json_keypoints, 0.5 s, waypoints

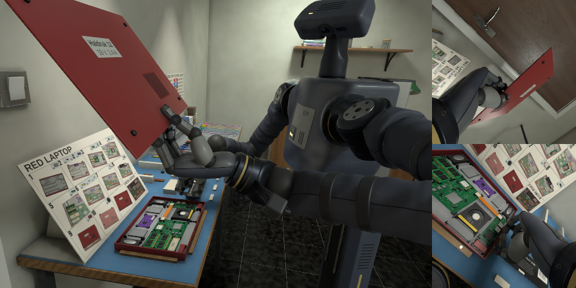R 433 -178 42, -6 0 -100, 100 -5 -6, 7, tips 18 32 106, 18 62 108, 6 45 63, -10 43 56, -22 42 50. L 482 321 443, 49 -14 86, -86 3 50, 0, tips 15 -41 124, 22 -53 125, 3 -51 125, -12 -49 117, -28 -53 108. Base. Camera 445 724 522, -11 -95 -29, -99 10 4
{"right": {"points": [440.8, -177.9, 162.1, 420.2, -176.9, 43.1, 446.8, -178.2, 41.5], "thumb": [18.1, 31.6, 106.2], "index": [18.1, 61.6, 107.7], "middle": [6.1, 45.1, 62.6], "ring": [-10.0, 43.4, 55.7], "little": [-21.8, 41.9, 50.4]}, "left": {"points": [422.8, 337.5, 340.1, 473.5, 321.5, 448.2, 490.8, 321.0, 438.2], "thumb": [14.8, -40.9, 123.7], "index": [21.5, -53.0, 124.6], "middle": [3.5, -50.7, 125.0], "ring": [-11.6, -48.9, 117.5], "little": [-27.5, -53.2, 108.2]}, "base": [0.0, 0.0, 0.000]}

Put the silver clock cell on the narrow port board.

{"right": {"points": [439.8, -151.2, 145.7, 422.2, -151.4, 26.6, 442.2, -151.3, 25.3], "thumb": [18.2, 35.1, 104.1], "index": [18.9, 57.1, 105.9], "middle": [6.2, 44.7, 63.0], "ring": [-10.3, 42.8, 55.9], "little": [-21.3, 41.5, 50.7]}, "left": {"points": [422.8, 337.1, 340.6, 473.2, 321.1, 448.8, 490.5, 320.5, 438.8], "thumb": [18.8, -79.9, 99.7], "index": [19.1, -31.5, 113.7], "middle": [5.3, -36.6, 116.9], "ring": [-12.6, -48.9, 117.5]}, "base": [0.1, 0.0, 0.000]}
